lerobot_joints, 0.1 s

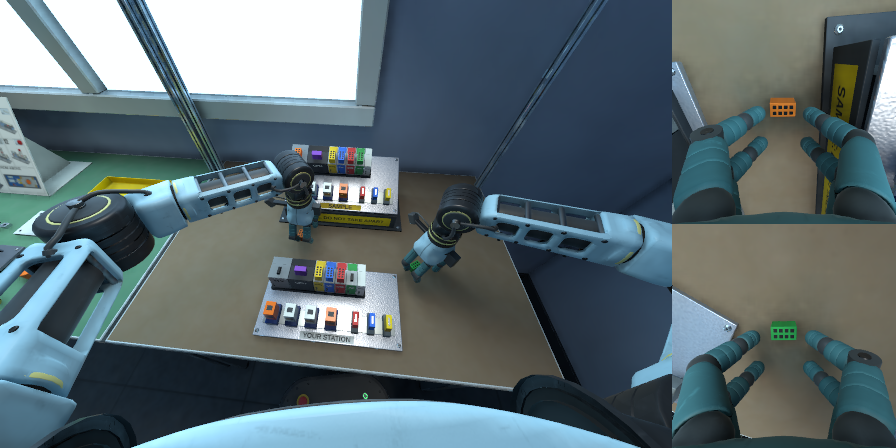R joints 78 68 -94 125 -103 80 -56, 379 -244 36, 0 0 -100, 41 -91 0, 44, tips 19 -31 131, 19 29 131, -19 29 131, -19 -30 131. L joints 80 21 -92 81 -101 81 47, 517 50 36, 6 -2 -100, 96 -26 6, 37, tips 18 27 132, 19 -27 131, -19 -26 131, -19 26 131. Torso joints 657. Base. Camera 129 -7 550, 62 -4 -78, -7 -100 0
{"right_j1.pos": 77.8, "right_j2.pos": 68.3, "right_j3.pos": -93.9, "right_j4.pos": 124.8, "right_j5.pos": -102.5, "right_j6.pos": 80.3, "right_j7.pos": -56.5, "right_grip.pos": 40, "right_thumb_x.pos": 18.9, "right_thumb_y.pos": -31.5, "right_thumb_z.pos": 131.2, "right_index_x.pos": 18.6, "right_index_y.pos": 29.1, "right_index_z.pos": 131.0, "right_middle_x.pos": -18.6, "right_middle_y.pos": 29.2, "right_middle_z.pos": 130.7, "right_ring_x.pos": -18.6, "right_ring_y.pos": -30.0, "right_ring_z.pos": 131.2, "left_j1.pos": 80.0, "left_j2.pos": 20.6, "left_j3.pos": -92.0, "left_j4.pos": 81.3, "left_j5.pos": -101.2, "left_j6.pos": 80.5, "left_j7.pos": 46.6, "left_grip.pos": 33, "left_thumb_x.pos": 18.2, "left_thumb_y.pos": 26.7, "left_thumb_z.pos": 131.6, "left_index_x.pos": 18.6, "left_index_y.pos": -26.5, "left_index_z.pos": 131.4, "left_middle_x.pos": -18.6, "left_middle_y.pos": -26.0, "left_middle_z.pos": 131.4, "left_ring_x.pos": -18.6, "left_ring_y.pos": 26.5, "left_ring_z.pos": 131.2, "t1.pos": 656.7, "forward.pos": 0.0, "left.pos": 0.0, "turn_left.pos": 0.0}

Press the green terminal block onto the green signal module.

{"right_j1.pos": 75.9, "right_j2.pos": 67.6, "right_j3.pos": -95.2, "right_j4.pos": 123.7, "right_j5.pos": -105.0, "right_j6.pos": 77.9, "right_j7.pos": -56.3, "right_grip.pos": 42, "right_thumb_x.pos": 19.0, "right_thumb_y.pos": -31.6, "right_thumb_z.pos": 131.2, "right_index_x.pos": 18.6, "right_index_y.pos": 31.2, "right_index_z.pos": 130.6, "right_middle_x.pos": -18.6, "right_middle_y.pos": 31.0, "right_middle_z.pos": 131.2, "right_ring_x.pos": -18.6, "right_ring_y.pos": -31.2, "right_ring_z.pos": 130.8, "left_j1.pos": 78.4, "left_j2.pos": 20.2, "left_j3.pos": -92.9, "left_j4.pos": 80.4, "left_j5.pos": -102.5, "left_j6.pos": 78.6, "left_j7.pos": 46.4, "left_grip.pos": 33, "left_thumb_x.pos": 18.2, "left_thumb_y.pos": 26.9, "left_thumb_z.pos": 131.8, "left_index_x.pos": 18.6, "left_index_y.pos": -26.8, "left_index_z.pos": 131.5, "left_middle_x.pos": -18.6, "left_middle_y.pos": -26.2, "left_middle_z.pos": 131.4, "left_ring_x.pos": -18.6, "left_ring_y.pos": 27.1, "left_ring_z.pos": 131.5, "t1.pos": 656.8, "forward.pos": 0.1, "left.pos": 0.1, "turn_left.pos": 0.0}
